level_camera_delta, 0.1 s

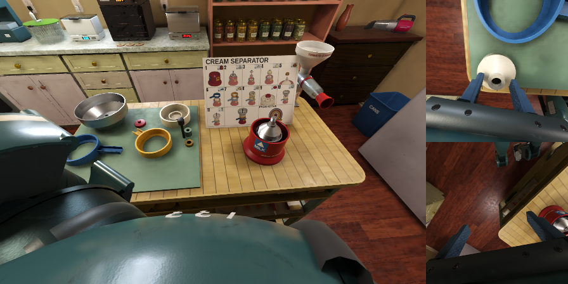R 362 164 73, 0 100 0, -86 0 51, 110. L -538 446 265, 0 100 0, 100 0 -8, 50. Base. Head 31 48. Camera 526, 0 74 67, 100 0 0

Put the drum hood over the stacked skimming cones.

R500500500 L500501500 E500500
